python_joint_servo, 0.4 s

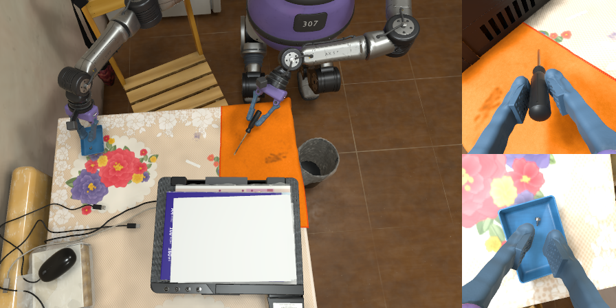R joints 81 67 -66 37 -101 71 -9, 544 -773 61, 41 -17 -90, -39 -92 0, 12. L joints 90 -8 -95 80 38 -52 -111, 546 -234 97, 66 -54 -53, -64 -77 0, 15. Torso joints 57. Camera 1012 -321 1142, -32 0 -95, 7 100 -2
right.servo_j([1.408, 1.163, -1.147, 0.647, -1.760, 1.233, -0.152])
right.gripper.move(0.012)
left.servo_j([1.575, -0.133, -1.655, 1.394, 0.667, -0.915, -1.934])
left.gripper.move(0.015)
torso.move(0.057)

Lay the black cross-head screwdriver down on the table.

right.servo_j([1.408, 1.164, -1.147, 0.649, -1.760, 1.233, -0.152])
left.servo_j([1.532, -0.243, -1.677, 1.248, 0.650, -0.866, -1.945])
left.gripper.move(0.000)
